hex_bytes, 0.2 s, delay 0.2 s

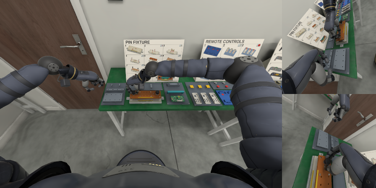R -49 470 384, 0 100 -1, -93 0 36, 18, tips 14 29 124, 24 61 125, 6 63 125, -10 42 57, -22 42 51. L -261 420 367, 1 100 0, -81 1 -58, 11, tips 18 -28 106, 17 -66 108, 7 -43 74, -10 -40 66, -21 -39 59. Base. Head 0 52. Camera 1345, 0 79 61, 100 0 0

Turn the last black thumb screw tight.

7F780B7F47E6814C38F70800800800800800800800800800800800800800800800800800800800800800E10800800800800800800800800800800800800800800800800800800800800
